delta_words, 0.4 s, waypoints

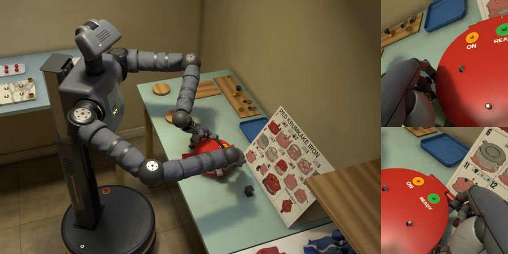R 205 1226 1171, -26 93 25, 73 2 68, 36, tips 9 13 124, 13 84 125, 6 44 72, -10 40 64, -21 40 58. L 92 1238 1290, 4 100 -5, -72 -1 -69, 36, tips 13 -12 112, 15 -83 113, 7 -43 74, -10 -40 66, -21 -39 59. Base. Camera 1295, 2 66 75, 100 -4 0

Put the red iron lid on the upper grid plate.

R right 2 near 1 tipaway 1 ccw 1 tipleft 1 close 1t506499501i502497501m500500500r500500500l500500500 L left 4 up 4 away 5 tipaway 0 close 3t510500503i502501506m500500500r500500500l500500500 B500500500
